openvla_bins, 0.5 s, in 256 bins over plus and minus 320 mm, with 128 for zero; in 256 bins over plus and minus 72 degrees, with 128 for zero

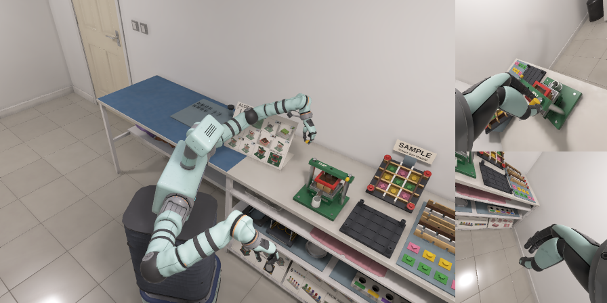R 123 361 1059, -3 80 60, 100 8 -5, 17, tips 13 24 105, 20 54 105, 5 54 105. L 408 -53 1625, -6 81 58, -57 -51 64, 5, tips 13 -27 104, 13 -51 105, 6 -38 52. Base. Camera 1240, 3 -79 -61

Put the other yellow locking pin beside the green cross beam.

128 128 128 128 128 128 56 128 128 128 128 128 128 128 128 128 126 152 121 127 117 122 0 128 128 128 128 128 128 128 128 128 128 128 128
